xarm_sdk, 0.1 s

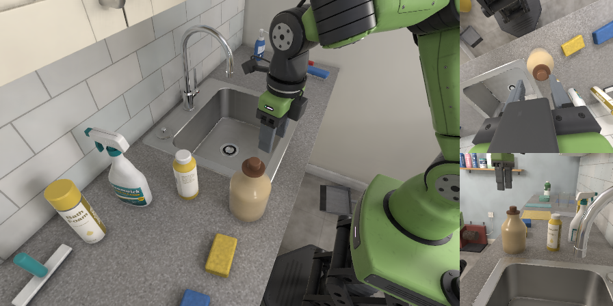R 390 71 294, 0 0 -100, 20 98 0, 52. Camera 319 470 656, 27 -63 -73, -90 -43 4
arm.set_servo_cartesian([389.7, 70.9, 294.0, -180.0, 0.1, 168.7])
arm.set_gripper_position(466)

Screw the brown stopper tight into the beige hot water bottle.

finish()
